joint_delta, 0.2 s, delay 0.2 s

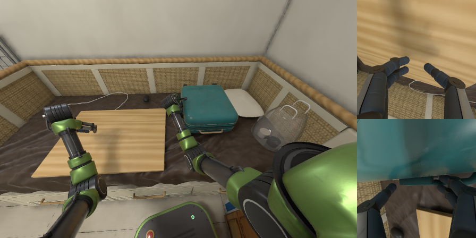R joints -7 36 78 -44 -58 -154, 794 -257 105, 34 -41 -84, -84 26 -47, 87, tips 0 -51 146, 12 54 146, -12 51 147. L joints 12 37 95 -17 -102 -114, 692 338 140, 32 -29 -90, 23 95 -22, 30, tips 0 24 145, 12 -23 146, -12 -23 146. Torso joints 216. Base. Head -18 46. Camera 110 -24 701, 66 -21 -72, -31 -95 0

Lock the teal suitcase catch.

R502508485498509505486t500500500i500493501m500500500 L500500499500500500501t500501500i500500500m500500500
